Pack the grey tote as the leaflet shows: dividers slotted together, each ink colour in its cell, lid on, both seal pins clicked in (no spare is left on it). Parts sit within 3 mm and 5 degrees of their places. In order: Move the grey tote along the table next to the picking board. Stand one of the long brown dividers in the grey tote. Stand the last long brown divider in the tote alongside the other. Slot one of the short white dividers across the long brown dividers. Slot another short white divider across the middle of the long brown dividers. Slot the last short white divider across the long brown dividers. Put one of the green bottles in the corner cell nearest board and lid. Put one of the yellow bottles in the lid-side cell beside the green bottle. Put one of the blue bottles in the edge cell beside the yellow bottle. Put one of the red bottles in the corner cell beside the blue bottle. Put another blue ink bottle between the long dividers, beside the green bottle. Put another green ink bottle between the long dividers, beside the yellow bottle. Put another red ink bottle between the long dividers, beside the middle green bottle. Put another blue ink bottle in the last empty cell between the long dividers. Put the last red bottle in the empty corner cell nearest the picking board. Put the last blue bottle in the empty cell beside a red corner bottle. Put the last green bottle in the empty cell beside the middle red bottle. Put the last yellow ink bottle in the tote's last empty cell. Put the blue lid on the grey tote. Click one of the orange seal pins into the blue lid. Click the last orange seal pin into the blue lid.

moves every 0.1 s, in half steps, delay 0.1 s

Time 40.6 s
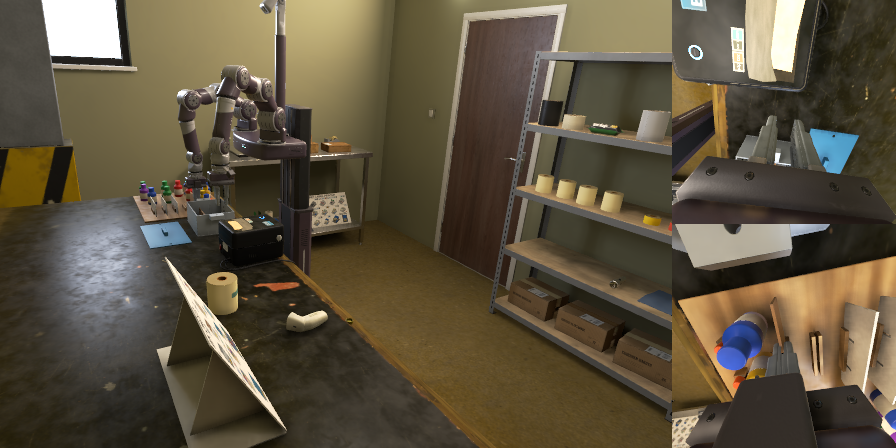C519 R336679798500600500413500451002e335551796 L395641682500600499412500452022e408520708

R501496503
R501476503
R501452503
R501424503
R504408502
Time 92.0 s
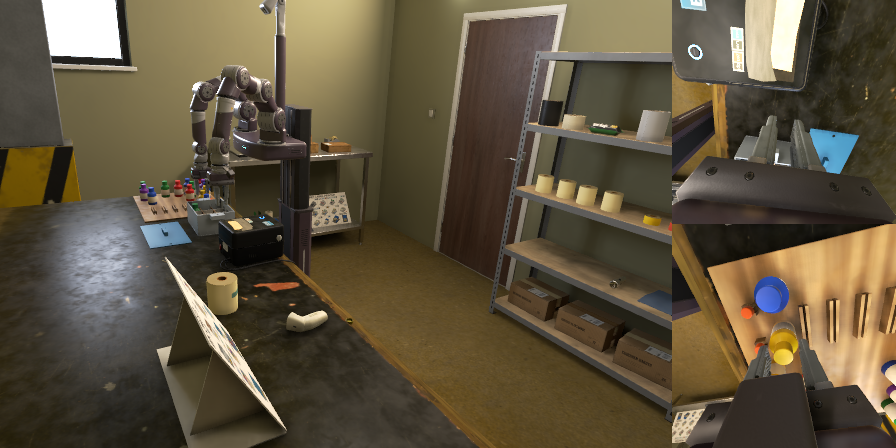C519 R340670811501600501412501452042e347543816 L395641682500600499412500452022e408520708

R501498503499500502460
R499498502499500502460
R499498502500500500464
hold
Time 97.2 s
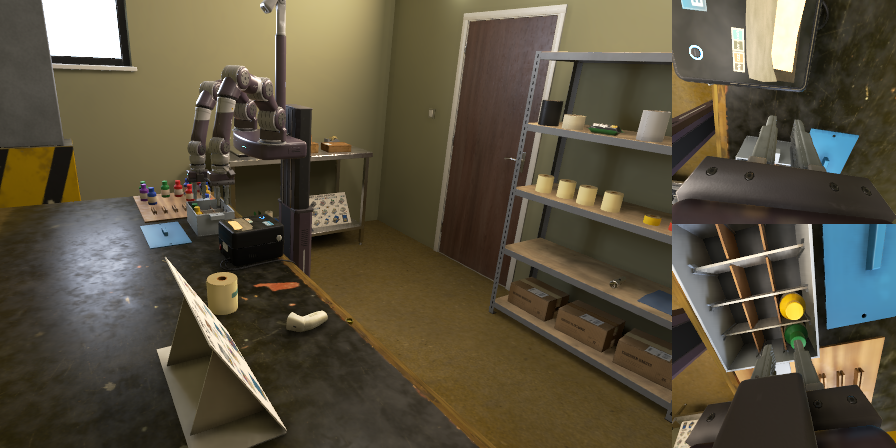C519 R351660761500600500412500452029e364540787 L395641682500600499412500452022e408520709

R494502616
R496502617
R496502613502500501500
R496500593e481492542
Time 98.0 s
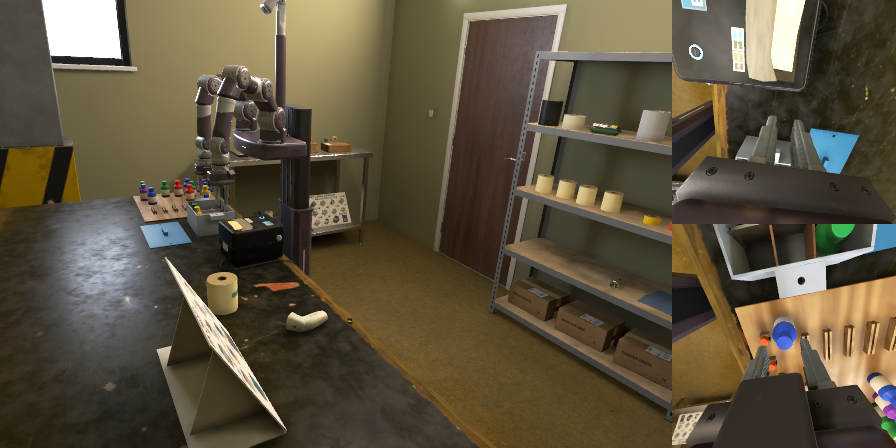C519 R349661796500600500413500451046e357534805 L395641682500600499413500452022e408520709

hold
hold
hold
R499520502500500500497e499522497 Le498500499
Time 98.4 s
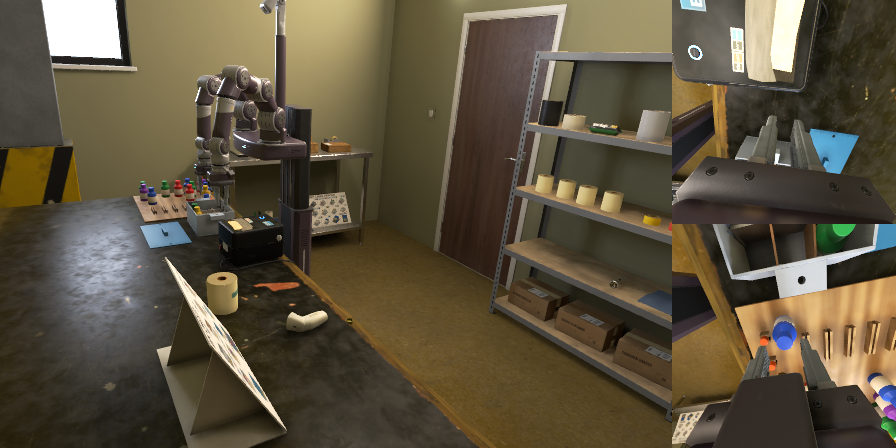C519 R349661796500600500413501451046e357534805 L395641682500600499412500452022e408520708

R498540499
R500544500
R500534500
R501518503
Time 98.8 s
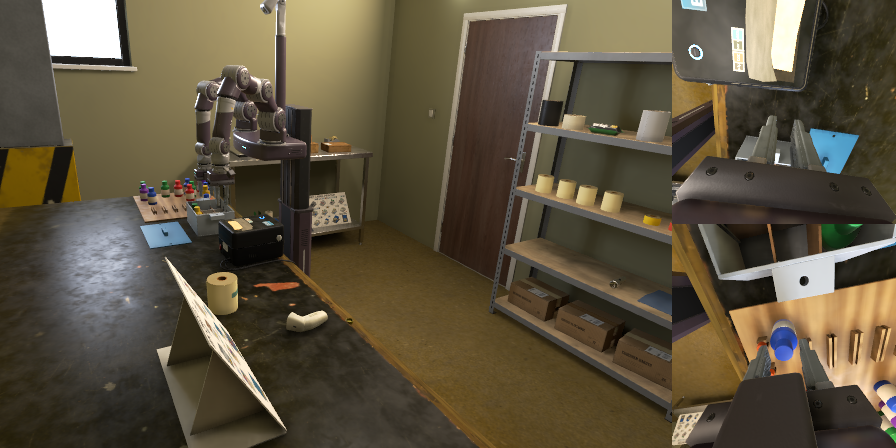C519 R349668795501600501413501451043e356540804 L395641682500600499412500452022e408520708

hold
hold
R501498503500500500460
R501500503500500500460
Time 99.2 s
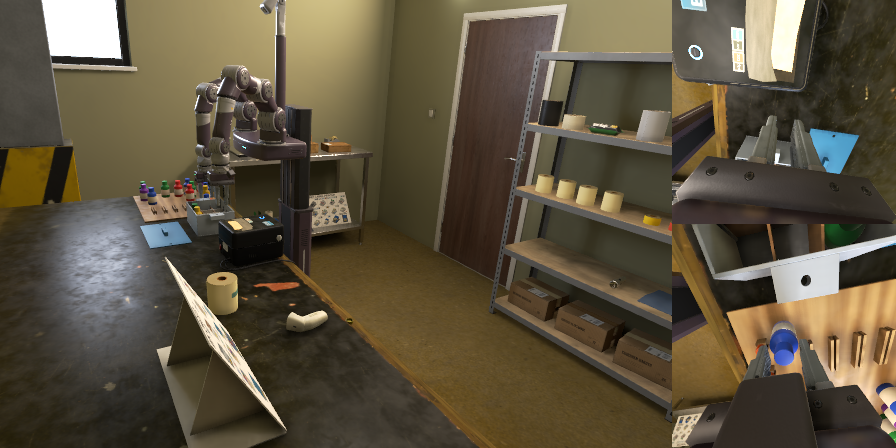C519 R349670795500600500413501452043e355543803 L395641682500600499412500452022e408520708

R501500503500500500460
hold
hold
R501498503
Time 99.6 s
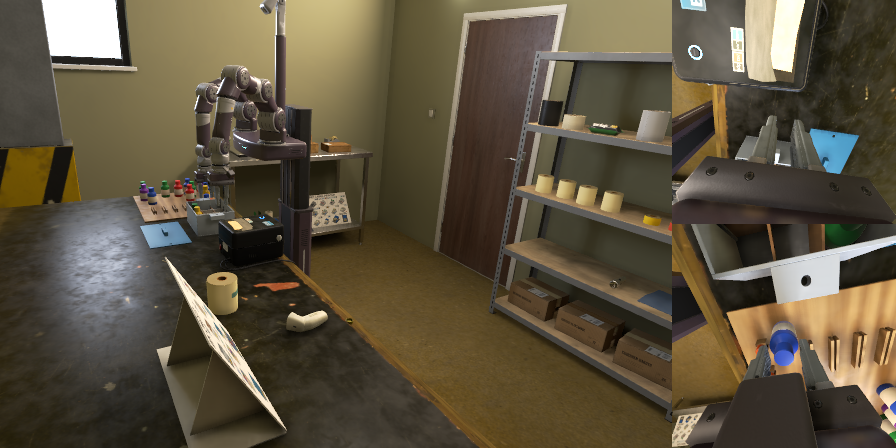C519 R349670795501600501413501451043e355543803 L395641682500600499412500452022e408520708

R501498503500500500463
hold
R501494503
R501474503e519482525 Le498500499
R501450503
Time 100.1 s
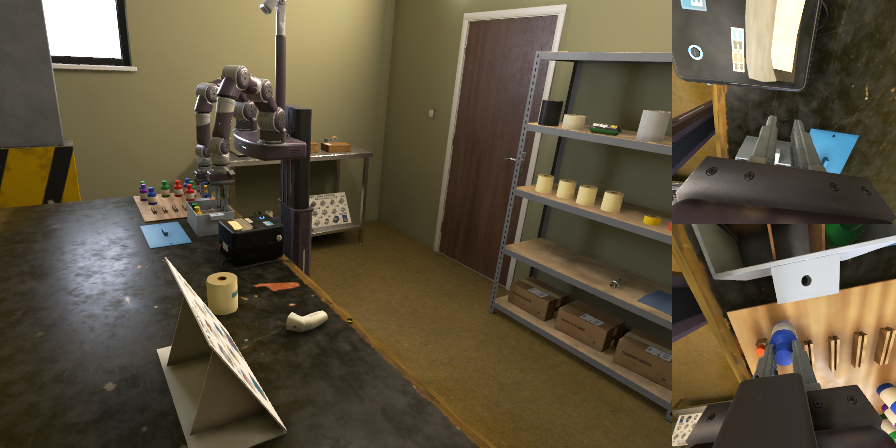C519 R349670795501600501413501451025e355543803 L395641682500600499412500452022e408520708

R501422503
R502404501
R502400486
R506412468
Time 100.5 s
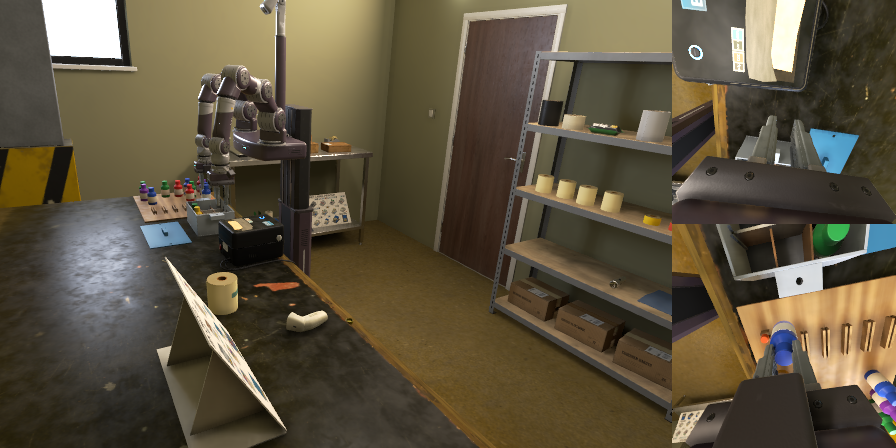C519 R349655795500600500413500452025e361530810 L395641682500600499413500452022e408520708

R511446434
R515478407
R517498393
R518500391
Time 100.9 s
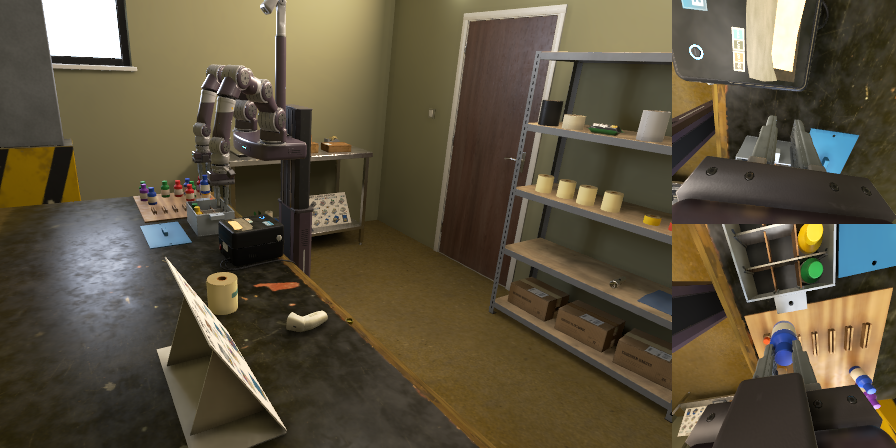C519 R351643783500600502413501452025e366523808 L395641682500600499412500452022e408520708

R518502391
R517502393
R517502393
R518500396
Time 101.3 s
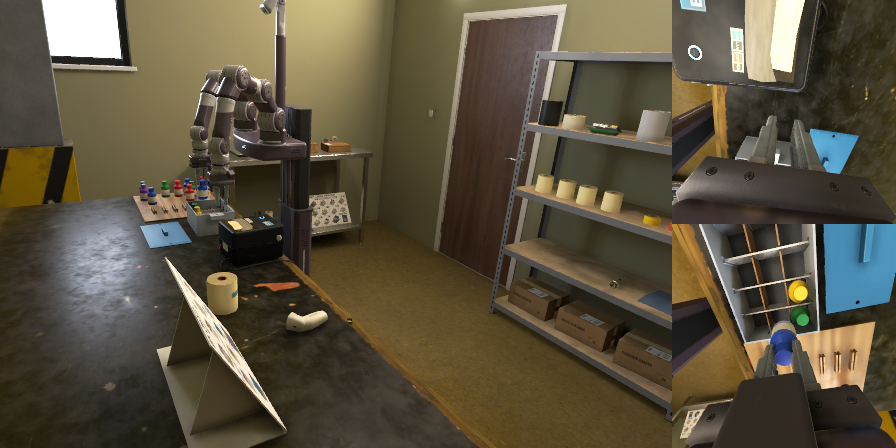C519 R354644760500600502413501452025e369529796 L395641682500600499412500452022e408520708

R516500399496502500500
R514502409
R511500434
R507496461498500499500
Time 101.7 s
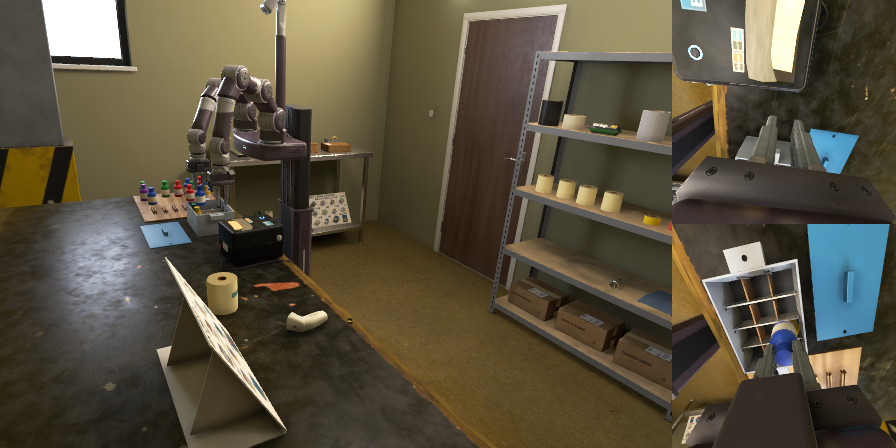C519 R357645740500600501412501452025e371537786 L395641682500600499412500452022e408520708

R504494482
R503498493
hold
R502502501
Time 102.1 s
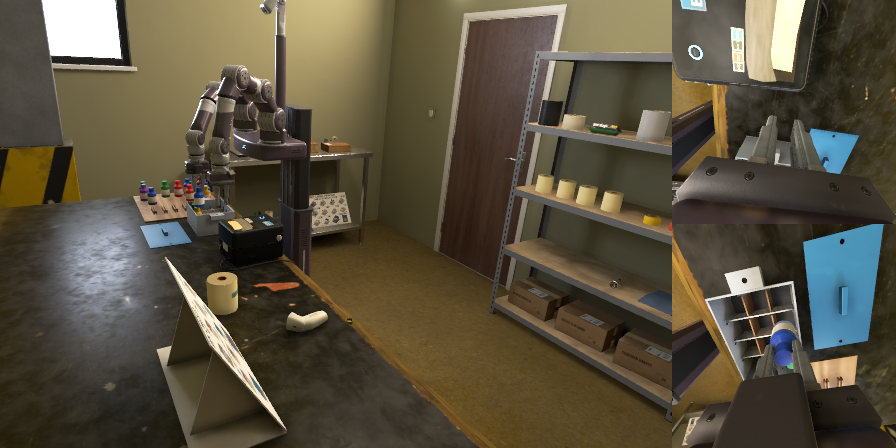C519 R358645734501600501412501452025e372540783 L395641682500600499412500452022e408520708

hold
hold
hold
hold
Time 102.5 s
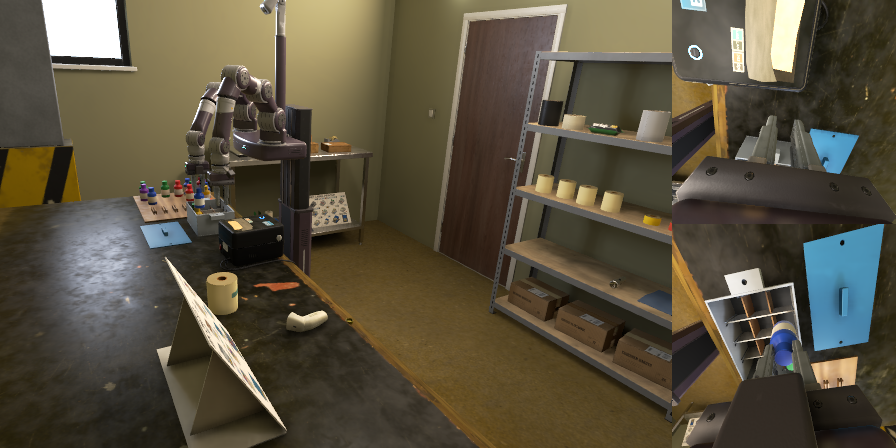C519 R358645733501600501412501452025e372540783 L395641682500600499412500452022e408520708

hold
hold
R500496504
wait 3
R498520504
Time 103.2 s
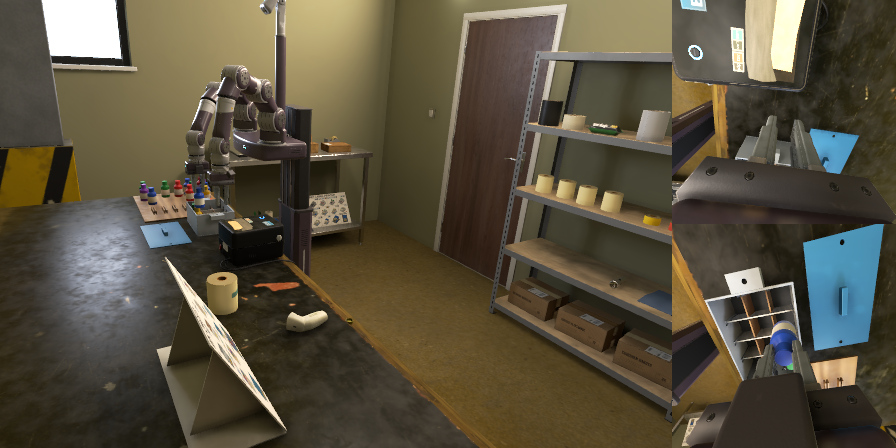C519 R358645734501600501412501452025e372540783 L395641682500600499412500452022e408520708

R495542502
R495564502
R497572501497500501500
R501578503
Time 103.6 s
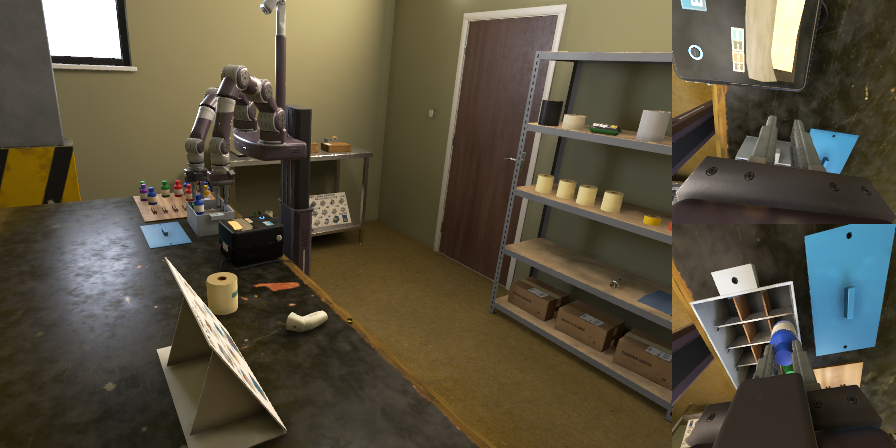C519 R357655733501600501412501452025e370547781 L395641682500600499412500452022e408520708

R503574504
R503558504
R501538503
R501518503
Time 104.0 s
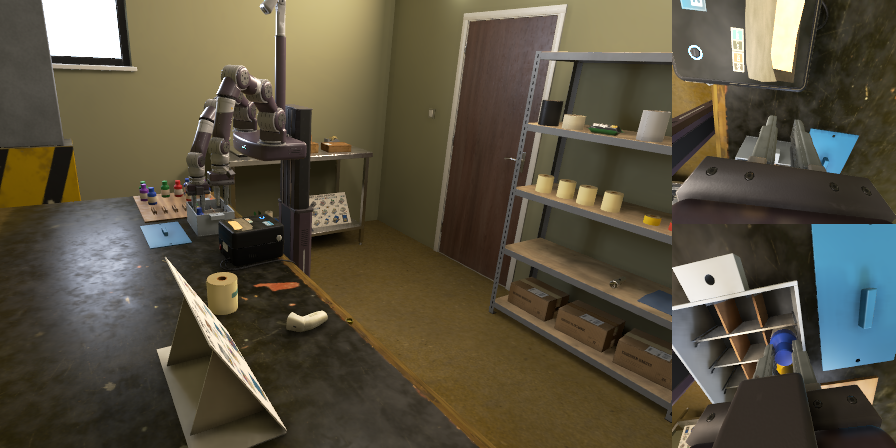C519 R357669734500600501412501452025e370559778 L395641682500600499412500452022e408520708

R501506503500500500510
R501500503500500500503
R501494503
R501472503
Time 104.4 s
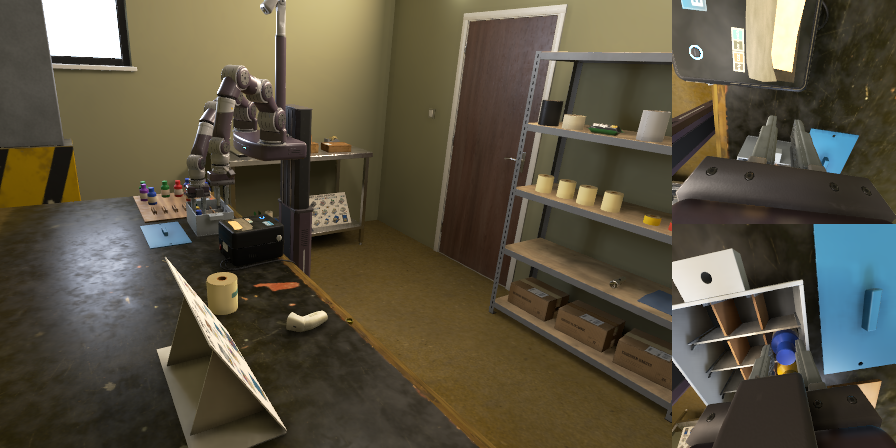C519 R357671734500600500412500452028e370561778 L395641682500600499412500452022e408520708

R500448509
R488442539
R476454570e484438539
R463474593e477452549
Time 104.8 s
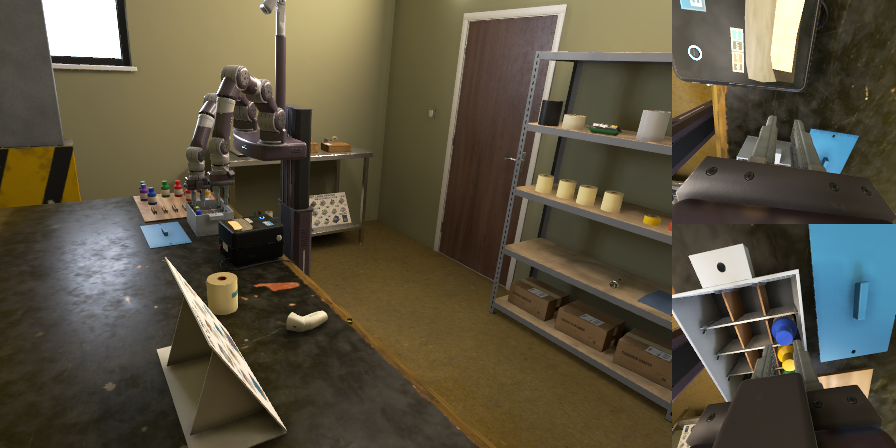C519 R355662738500600500412500452028e369552780 L395641682500600499412500452022e408520708

R456492608500500500518e484476530 Le504504502
R455502611e465468547
R456500614e467474551
R456498612
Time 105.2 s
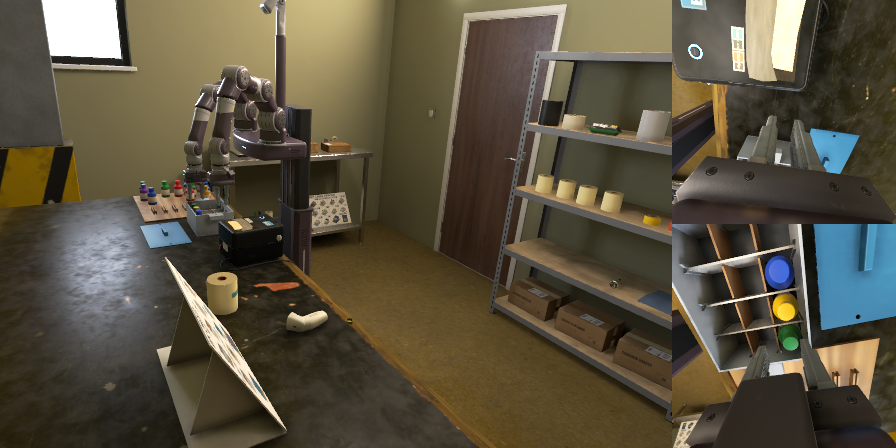C519 R347660759501600499412500452046e363543791 L395641682500600499412500452022e408520708

R457502615
R456502612
R456500612
R456500614504500502500
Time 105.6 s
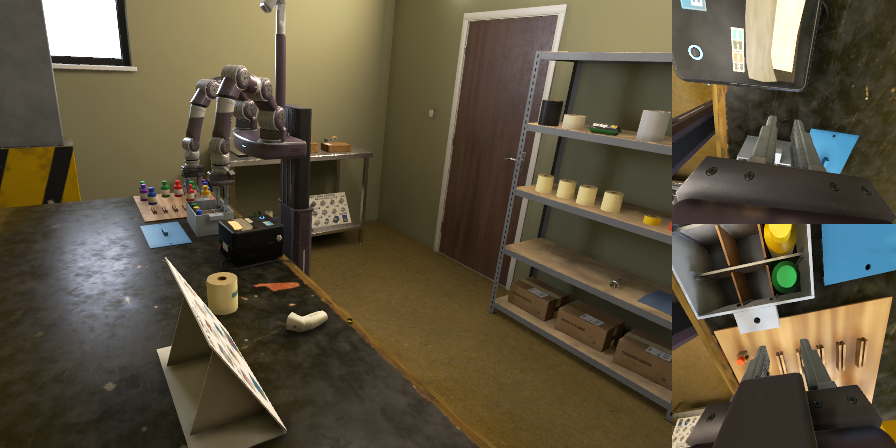C519 R338660781501600499412500452046e356539802 L395641682500600499413500452022e408520708

R456500614
R456502612
R456502614
R456500614
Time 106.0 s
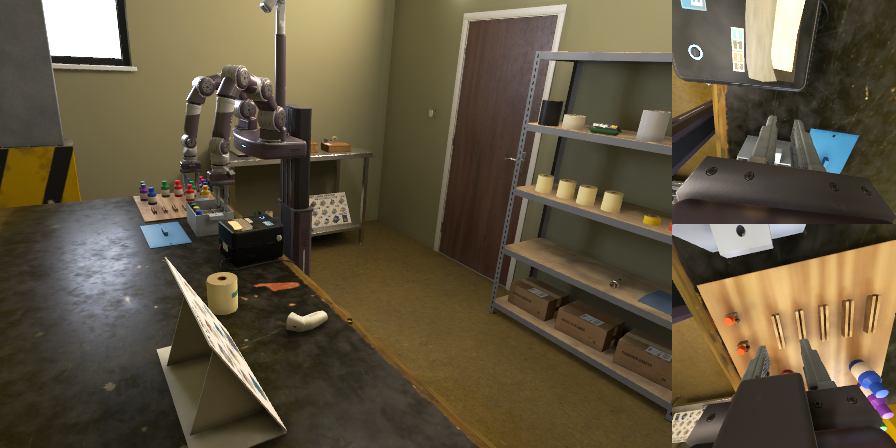C519 R329660804501600499412500452046e347536815 L395641682500600499412500452022e408520708

R456500614
R456500612
R459500607
R466500586
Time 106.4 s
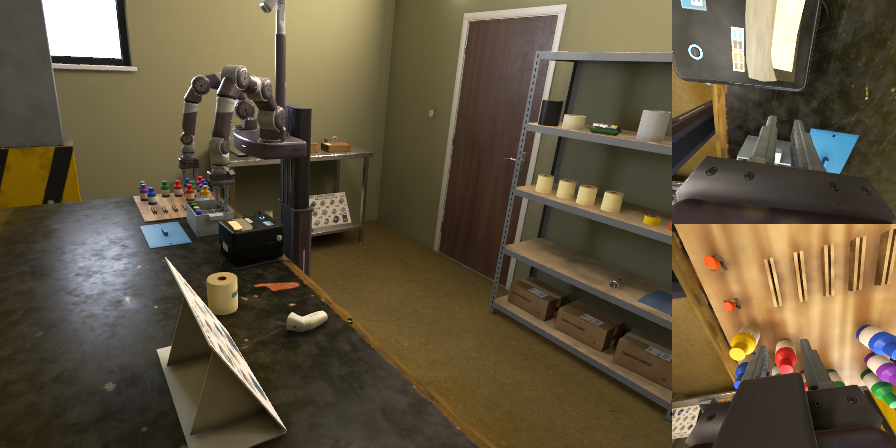C519 R320661826501600499412500452046e339536830 L395641682500600499412500452022e408520708

R478498561
R489498532
R496500514
hold
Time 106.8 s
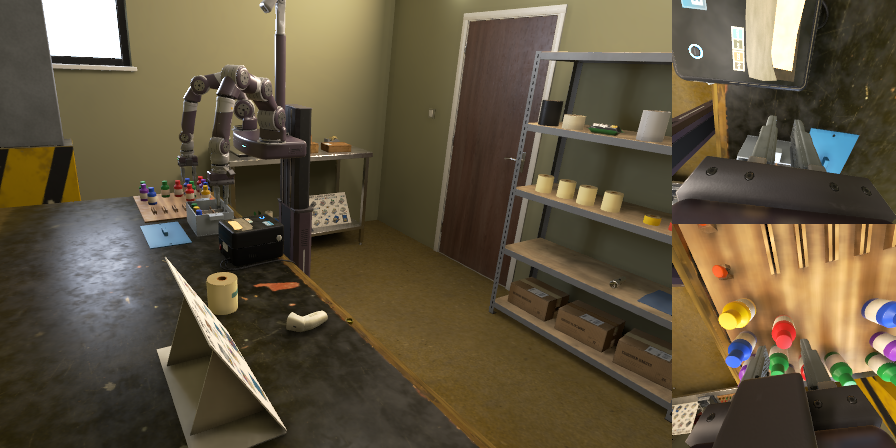C519 R315661837501600500412500452046e336536839 L395641682500600499412500452022e408520708

hold
hold
hold
hold
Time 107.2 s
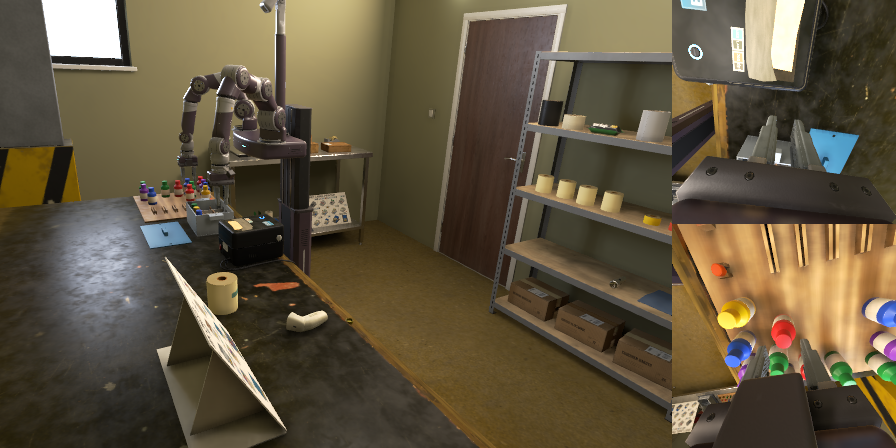C519 R315661837501600500412501452046e336536840 L395641682500600499412500452022e408520708

R502500501
R503500499
hold
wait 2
R503520499500498500496
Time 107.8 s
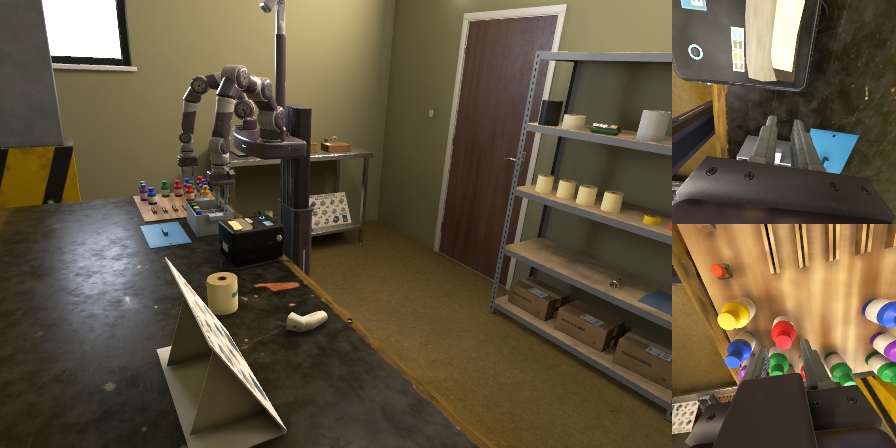C519 R315661836501600500412501452046e336537839 L395641682500600499412500452022e408520708

R505540498
R505544498
R502532501
R502516501
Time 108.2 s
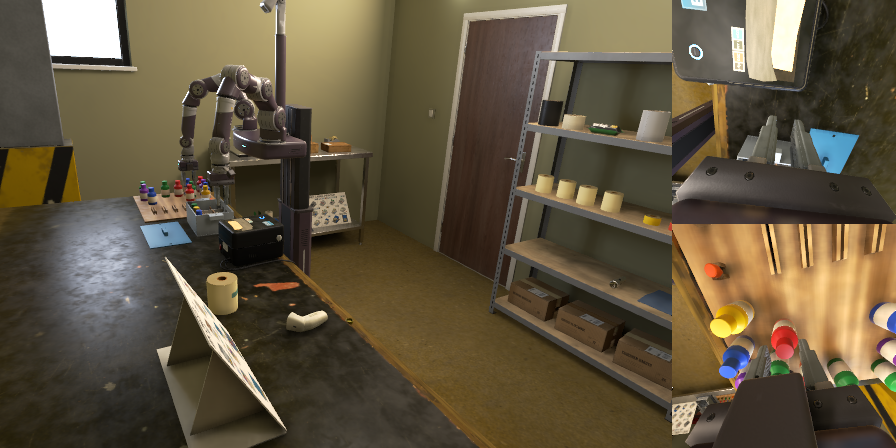C519 R316667836501600500413501451042e334542838 L395641682500600499412500452022e408520708

R502504501
hold
R501500503500500500460
R501500503500500500460
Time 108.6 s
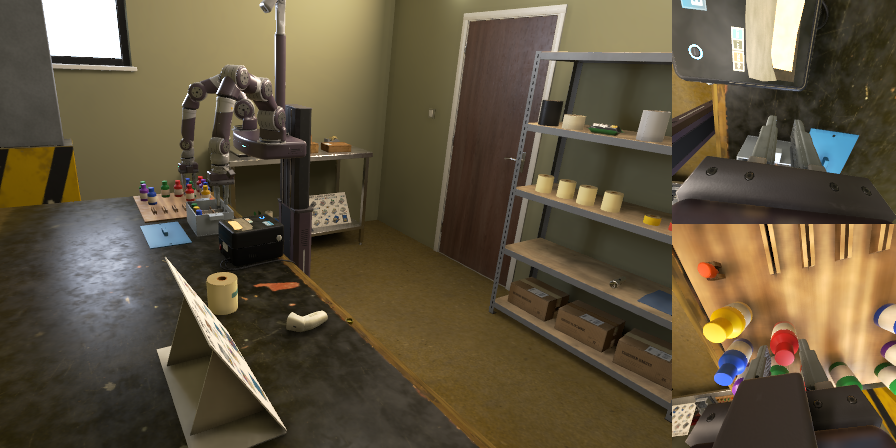C519 R316670836501600500413501451042e333544838 L395641682500600499412500452022e408520708

R501498503500500500460
R502498501499500502490
R502494501499500502490
R502474501500500500490
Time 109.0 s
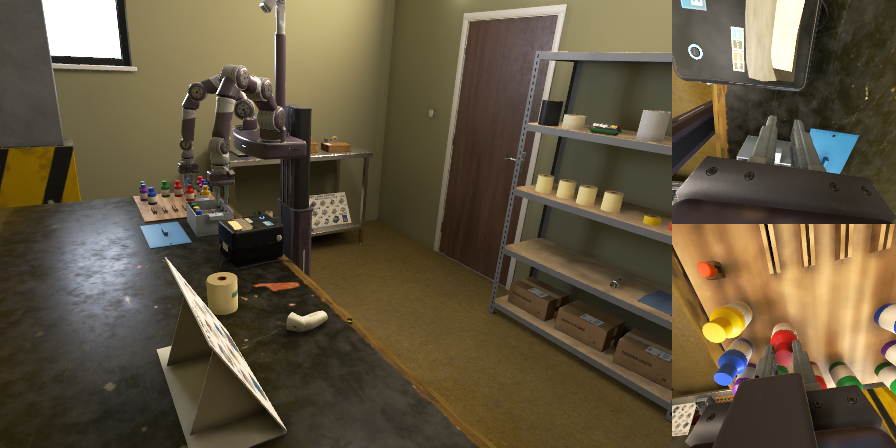C519 R316670836501600500413501451025e333544838 L395641682500600499412500452022e408520708

R502448501
R502418501e535432505 Le502500501
R505400498
R510398483
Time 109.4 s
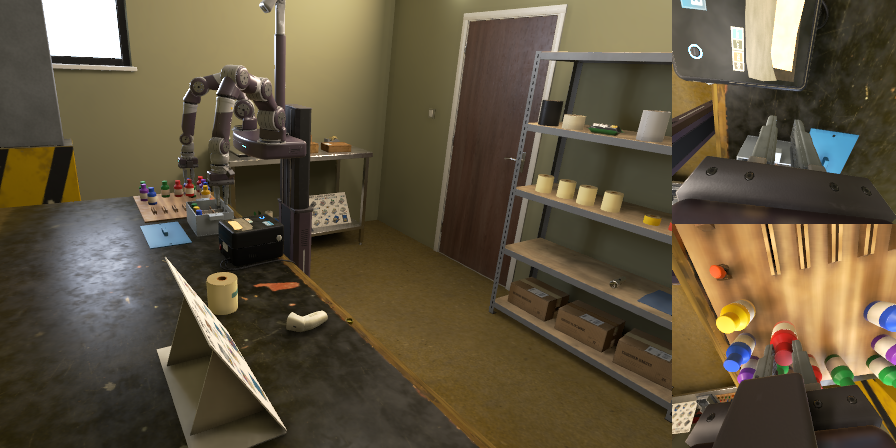C519 R316660836500600500413500451025e337536839 L395641682500600499412500452022e408520708

R520412463
R531448435
R538480410
R544496397
